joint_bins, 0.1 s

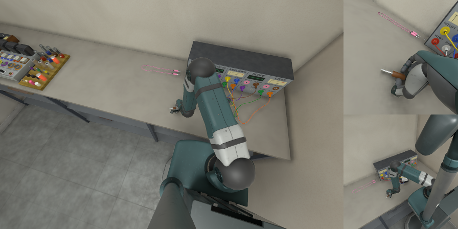R joints -32 68 115 -44 27, 450 280 850, -5 29 -96, 98 19 0, 12, tips 18 28 106, 17 67 108, 6 44 74. Torso joints 827. Base. Camera -2 189 1756, 40 11 -91, 26 -96 0

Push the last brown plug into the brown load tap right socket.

128 128 128 128 128 33 128 128 128 128 128 128 128 128 128 128 128 128 128
